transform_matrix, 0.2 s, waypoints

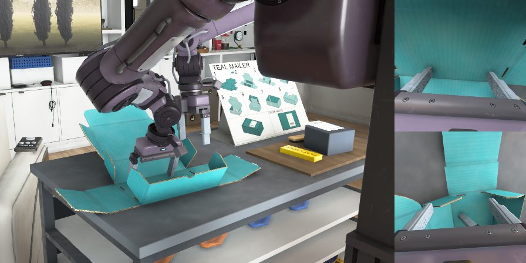R 548 -107 101, -15 1 -99, -98 9 15, 110. L 550 37 18, 34 -3 -94, 9 100 0, 109. Base. Camera -388 679 462, 73 -62 -27, -64 -77 2
right matrix: -0.090 -0.985 -0.148 0.548 -0.996 0.089 0.015 -0.107 -0.001 0.148 -0.989 0.101; gripper: 0.110
left matrix: -0.936 0.091 0.340 0.550 0.086 0.996 -0.028 0.037 -0.341 0.003 -0.940 0.018; gripper: 0.109
base: 0.000 0.000 0.000

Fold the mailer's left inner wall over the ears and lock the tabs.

right matrix: -0.089 -0.980 -0.180 0.537 -0.996 0.087 0.018 -0.105 -0.002 0.181 -0.983 0.102
left matrix: -0.936 0.090 0.341 0.549 0.085 0.996 -0.029 0.038 -0.342 0.002 -0.940 0.013; gripper: 0.110
